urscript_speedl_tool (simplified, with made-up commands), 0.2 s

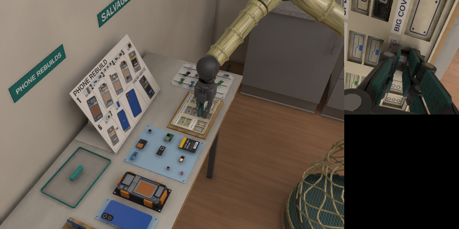R 134 1023 1053, 0 100 0, 92 0 -40, 15. Base. Camera 1904, 0 70 71, 100 0 0

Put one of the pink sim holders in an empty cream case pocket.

speedl(in_tool([0.000, 0.000, 0.003, 0.00, 0.00, 0.00]), a=5)
rq_move(187)
set_base([0.000, 0.000, 0.00])
